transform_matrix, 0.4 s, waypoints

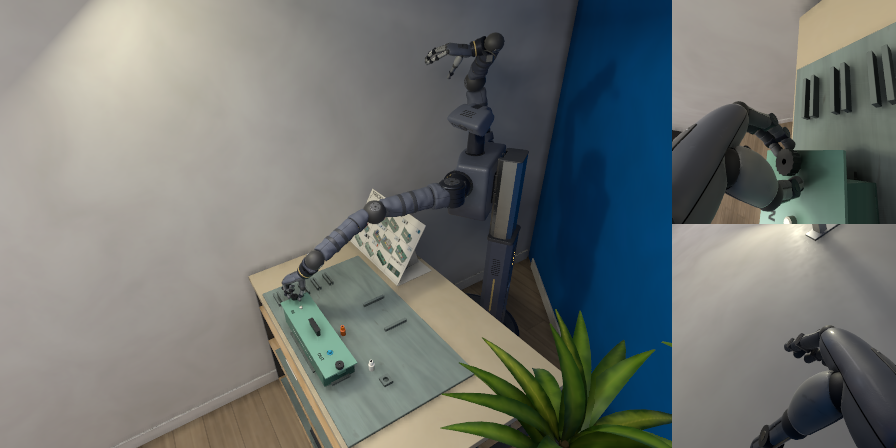R 222 9 825, 68 7 -73, 59 54 60, 96, tips 15 -12 123, 21 106 124, 4 106 125, -13 107 122, -28 104 102. L 505 785 109, -1 25 -97, -100 -5 0, 29, tips 15 -24 125, 24 -68 125, 6 -68 126, -9 -39 59, -22 -40 53. Base. Camera -393 1673 1219, 50 -68 -53, -84 -54 -10
right matrix: -0.436 0.589 0.681 0.222 0.839 0.539 0.073 0.009 -0.324 0.603 -0.729 0.825; gripper: 0.096; thumb: 0.015 -0.012 0.123; index: 0.021 0.106 0.124; middle: 0.004 0.106 0.125; ring: -0.013 0.107 0.122; little: -0.028 0.104 0.102
left matrix: 0.048 -0.999 -0.015 0.505 -0.968 -0.051 0.246 0.785 -0.246 0.002 -0.969 0.109; gripper: 0.029; thumb: 0.015 -0.024 0.125; index: 0.024 -0.068 0.125; middle: 0.006 -0.068 0.126; ring: -0.009 -0.039 0.059; little: -0.022 -0.040 0.053
base: 0.000 0.000 0.000

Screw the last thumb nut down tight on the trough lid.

left matrix: 0.619 -0.783 -0.060 0.507 -0.779 -0.622 0.077 0.786 -0.098 -0.001 -0.995 0.109; gripper: 0.030; index: 0.023 -0.069 0.125; middle: 0.006 -0.069 0.126; ring: -0.010 -0.040 0.065; little: -0.022 -0.040 0.058
